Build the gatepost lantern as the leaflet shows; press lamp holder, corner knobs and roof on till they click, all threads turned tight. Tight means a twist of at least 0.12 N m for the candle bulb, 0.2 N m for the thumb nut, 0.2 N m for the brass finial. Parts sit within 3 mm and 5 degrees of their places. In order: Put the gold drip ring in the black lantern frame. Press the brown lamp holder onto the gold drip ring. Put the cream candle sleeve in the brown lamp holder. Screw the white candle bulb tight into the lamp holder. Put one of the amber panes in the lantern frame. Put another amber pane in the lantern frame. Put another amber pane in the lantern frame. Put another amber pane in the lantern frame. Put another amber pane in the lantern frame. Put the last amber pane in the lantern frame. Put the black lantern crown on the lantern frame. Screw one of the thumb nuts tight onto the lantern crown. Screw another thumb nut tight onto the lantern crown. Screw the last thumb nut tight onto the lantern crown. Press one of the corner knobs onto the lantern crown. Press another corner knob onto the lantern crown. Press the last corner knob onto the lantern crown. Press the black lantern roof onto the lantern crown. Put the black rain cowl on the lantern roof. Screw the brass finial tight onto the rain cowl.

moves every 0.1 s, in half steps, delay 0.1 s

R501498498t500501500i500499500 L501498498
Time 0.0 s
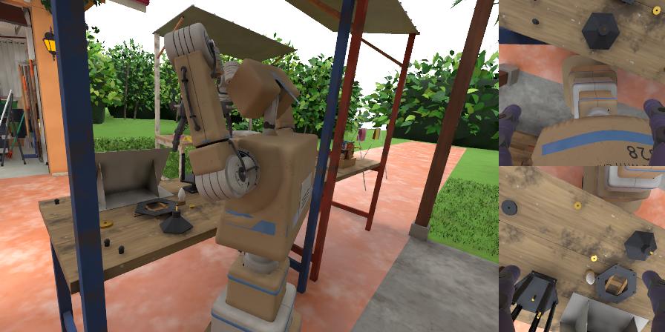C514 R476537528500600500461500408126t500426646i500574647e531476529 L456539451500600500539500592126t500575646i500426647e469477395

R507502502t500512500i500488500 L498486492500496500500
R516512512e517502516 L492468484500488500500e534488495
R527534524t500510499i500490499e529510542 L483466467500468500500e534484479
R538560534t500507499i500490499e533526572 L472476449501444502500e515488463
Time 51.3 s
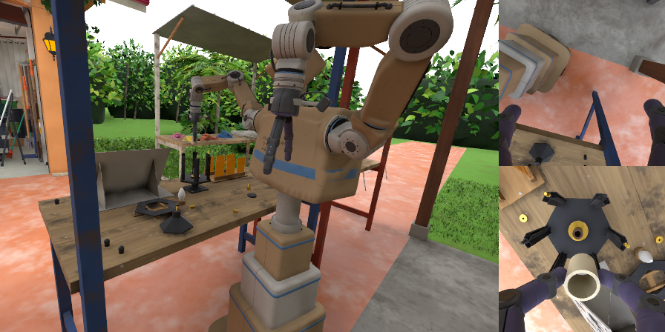C514 R429554592500600500527500404028t500478645i500522646e484473586 L522531377500600500460500408126t500575646i500426647e576463370

hold
hold
hold
hold
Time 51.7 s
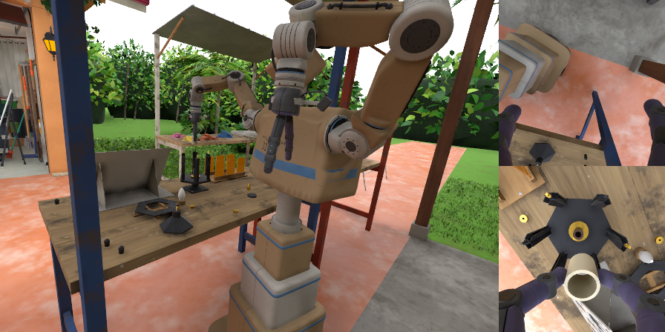C514 R429555592500600500527500404028t500478645i500522646e483473586 L522531378500600500460500408126t500575646i500426647e577463370

hold
R509492512
R514490521
R512508513
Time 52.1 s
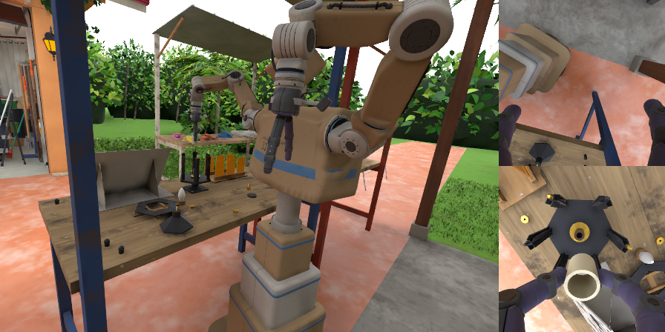C514 R429554594500600500527500404028t500478645i500522646e484473586 L522531378500600500460500408126t500575646i500426647e577463370

R509530502500498500500
R506536498
R504526499
R503512497
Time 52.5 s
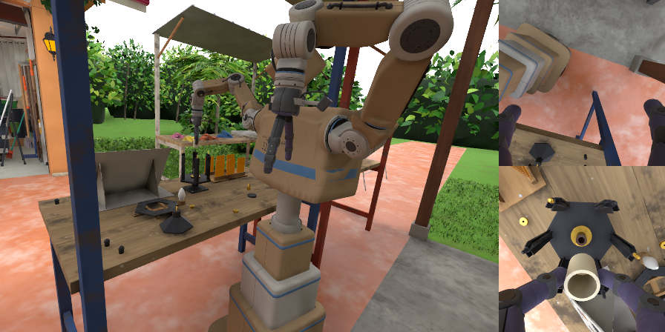C514 R431560595500600500528500404028t500478645i500522646e484475589 L522531378500600500460500408126t500575646i500426647e577463370

hold
R504496499
hold
hold
hold
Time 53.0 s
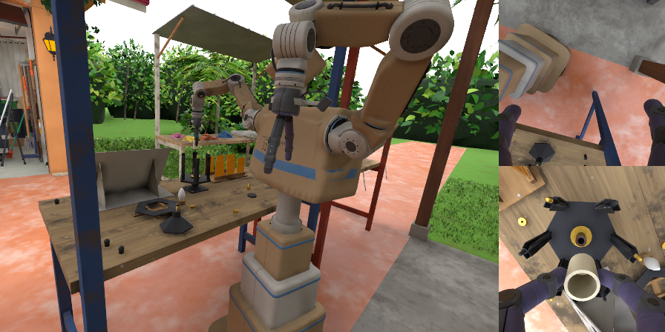C514 R430561595500600500528500404028t500478645i500522646e484476589 L522531378500600500460500408126t500575646i500426647e577463370

hold
R504498501
hold
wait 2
R504516499
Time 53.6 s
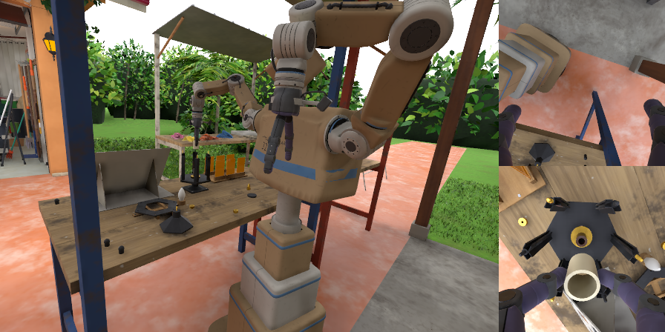C514 R431561595500600500528500404028t500478645i500522646e484476589 L522531378500600500460500408126t500575646i500426647e577463370

R506540500500502500500
R505560503
R504566501
R504562499
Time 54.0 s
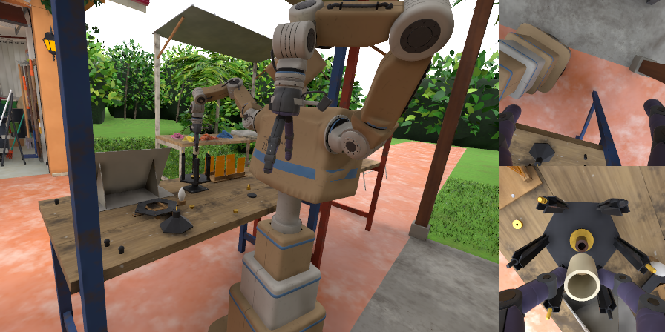C514 R431572596500600500527500404028t500478645i500522646e483481592 L522531378500600500460500408126t500575646i500426647e577463370

R504548499
R503534497
R503524497
R502510499
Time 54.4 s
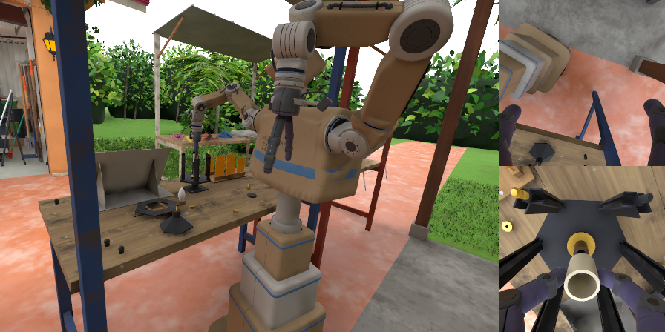C514 R431582595500600500527500404028t500478645i500522646e481487595 L522531378500600500460500408126t500575646i500426647e577463370

hold
hold
hold
R504512501
R504528501
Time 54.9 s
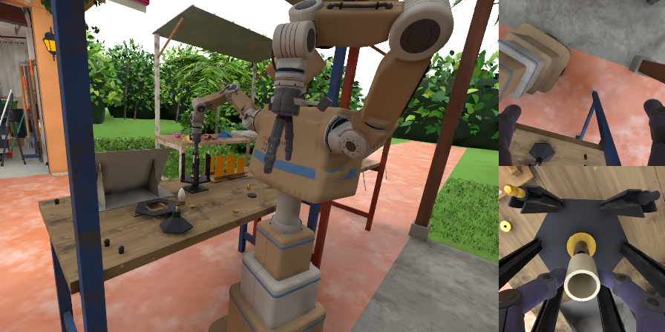C514 R431583595500600500527500404028t500478645i500522646e481488595 L522531378500600500460500408126t500575646i500426647e577463370

R504534501
R504532501502502501500
R504526499
R503516497
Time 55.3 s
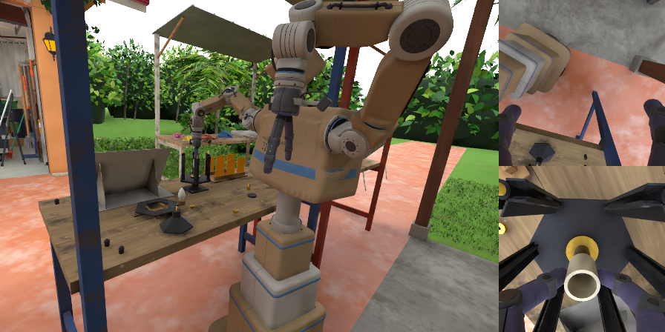C514 R431591596500600500526500404028t500478645i500522646e479492596 L522531378500600500460500408126t500575646i500426647e577463370

R504506499
hold
hold
R502512499
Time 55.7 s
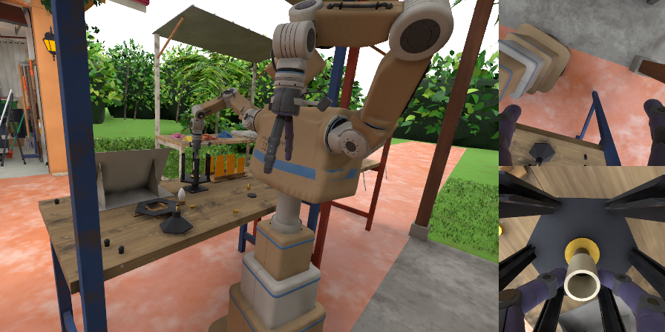C514 R431593596500600501526501403028t500478645i500522646e479494597 L522531378500600500460500408126t500575646i500426647e577463370

R502528499
R504536499
R504534499
R504528499
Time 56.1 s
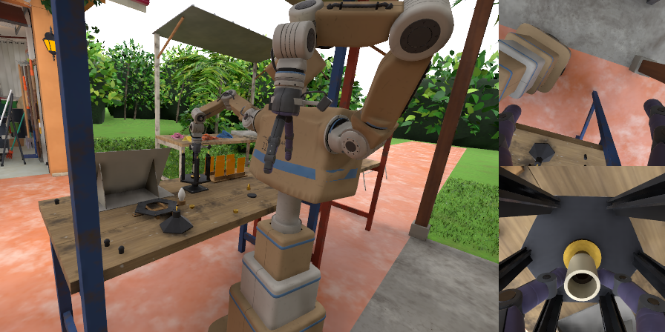C514 R431599596500600501526501403028t500478645i500522646e477497597 L522531378500600500460500408126t500575646i500426647e577463370

R502516499t500508498i500488496
R504508499t500503499i500496499
Rt500499500i500501500
Rt500497500i500503500
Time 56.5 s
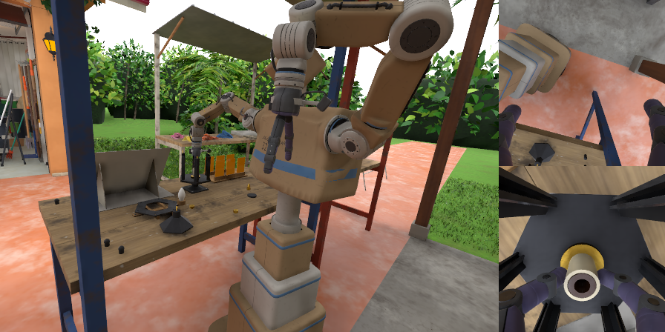C514 R431604596500600501526501403028t500477646i500522646e476500597 L522531378500600500460500408126t500575646i500426647e577463370

Rt500496500i500504500
hold
R502496499i500503500
Rt500499500
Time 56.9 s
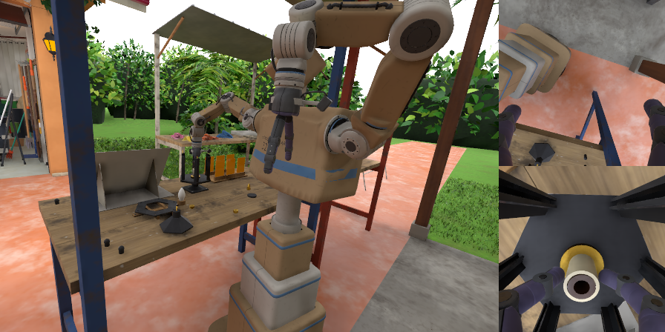C514 R431604596500600501526501403037t500473646i500526646e476500597 L522531378500600500460500408126t500575646i500426647e577463370

Rt500499500
Rt500499500i500501500
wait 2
R502472499t500499500
R502442499
R504410499
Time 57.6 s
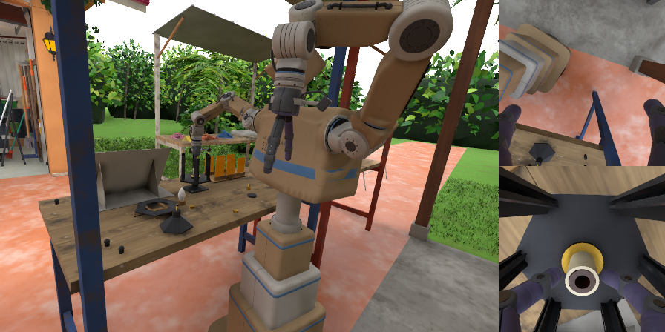C514 R431600596500600501526501403040t500471646i500528646e476499597 L522531378500600500460500408126t500575646i500426647e577463370

R506390498
R504386499
R503394497498498499500t500497500i500504500
R500408485498492499500
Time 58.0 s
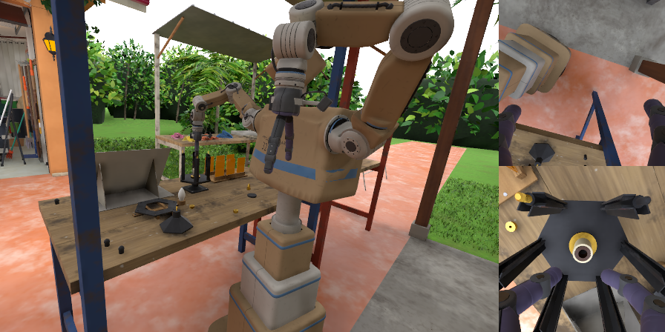C514 R431578596499600501526501403041t500471646i500528646e482487595 L522531378500600500460500408126t500575646i500426647e577463370

R498424469499482498500
R498450445499460498500
R496470422500436500500
R494488406500418500500
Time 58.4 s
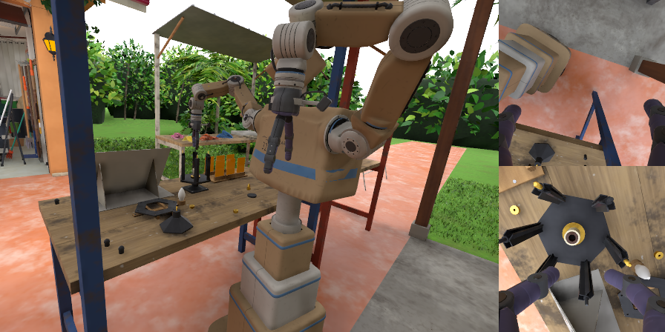C514 R430564587500600501547501412047t500468646i500532646e484478590 L522531378500600500460500408126t500575646i500426647e577463370

R493500403498412499500
R493506403498408499500
R495510402498406501500
R494518404498408501500
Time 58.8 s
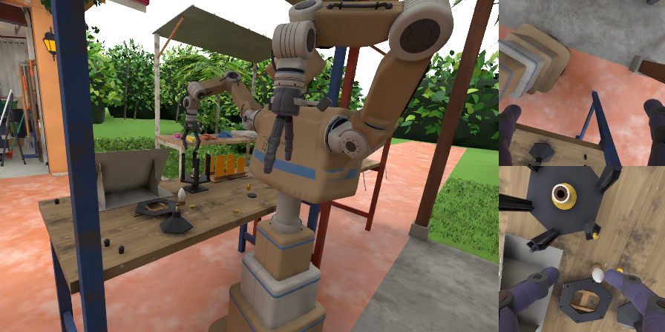C514 R429565566500600501591501459047t500468646i500532646e479474584 L522531378500600500460500408126t500575646i500426647e577463370

R495528408498408501500e453494454
R495540419498412501500
R496550429498416501500
R497562441498416501500
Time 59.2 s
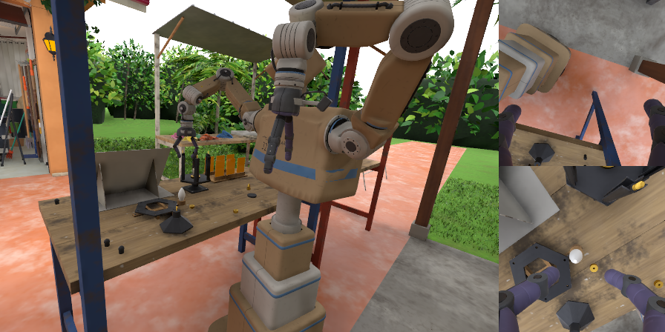C514 R428573548500600501597500526047t500468646i500532646e470472575 L522531378500600500460500408126t500575646i500426647e577462370

R496570453498418501500
R498574468498422501500
R500576477498428501500
R501568487497450503500
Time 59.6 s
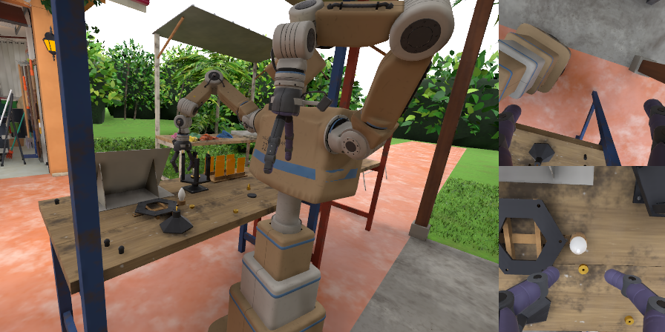C514 R427588538501600501565498576047t500468646i500532646e458478565 L522531378500600500460500408126t500575646i500426647e577462370

R500560494497468503500
R501546498499486502500
R502530499501496502500
R502512501
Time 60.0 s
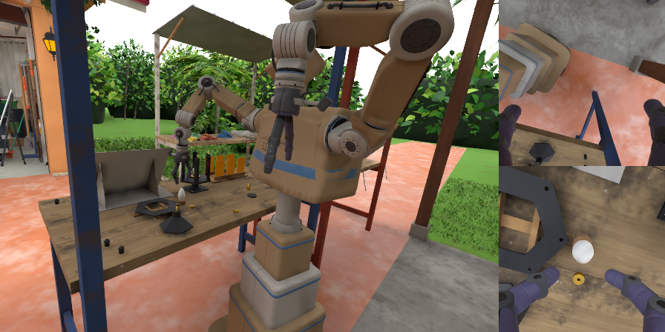C514 R427601537500600500548499588047t500468646i500532646e451485561 L522531378500600500460500408126t500575646i500426647e577462370

R502502501
hold
hold
R501522502
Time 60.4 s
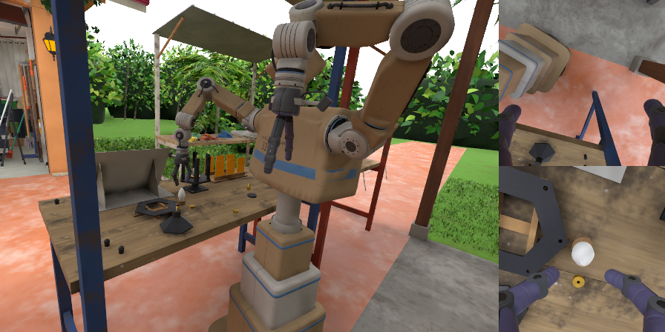C514 R427602537500600500548500588047t500468646i500532646e450487561 L522531378500600500460500408126t500575646i500426647e577462370

R499548504498500501500
R499560504
R501558504
R502546501
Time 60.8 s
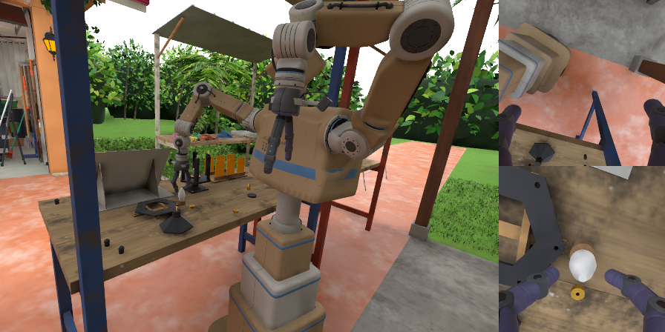C514 R426613537500600500548500588047t500468646i500532646e447493560 L522531378500600500460500408126t500575646i500426647e577462370

R504530499
R504514499
hold
hold
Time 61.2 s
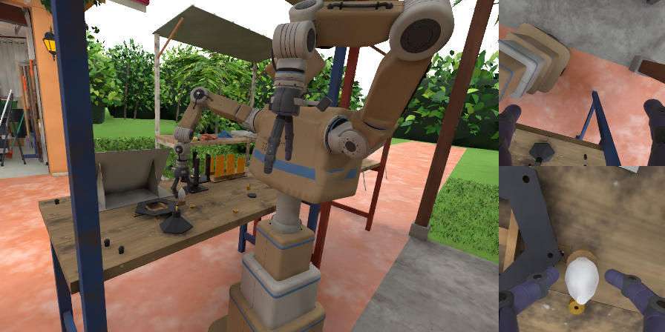C514 R426619537500600499548500588047t500468646i500532646e444499558 L522531378500600500460500408126t500575646i500426647e577462370

Rt500504500i500495500
hold
Rt500504500i500495500
Rt500504500i500495500
Rt500504500i500495500
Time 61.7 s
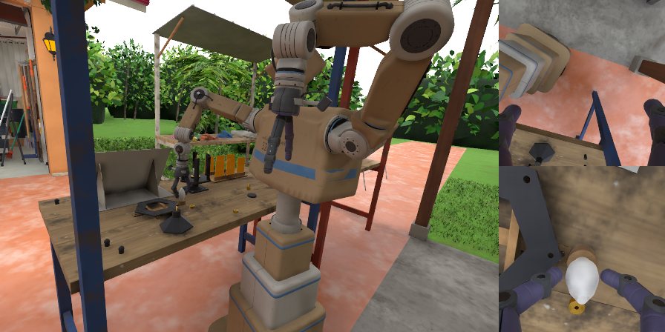C514 R426619537500600499548501588038t500472646i500527646e444499558 L522531378500600500460500408126t500575646i500426647e577462370

Rt500504500i500495500
Rt500504500i500495500
Rt500502500i500496499
Rt500506498i500490497
Rt500510497i500484495
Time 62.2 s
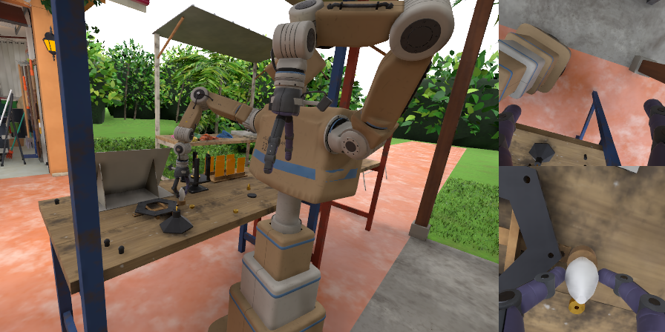C514 R426619537500600499548501588032t500475646i500524647e444499558 L522531378500600500460500408126t500575646i500426647e577462370

Ri500484495
R502494499t500511497i500483495
R502488499
R502466501
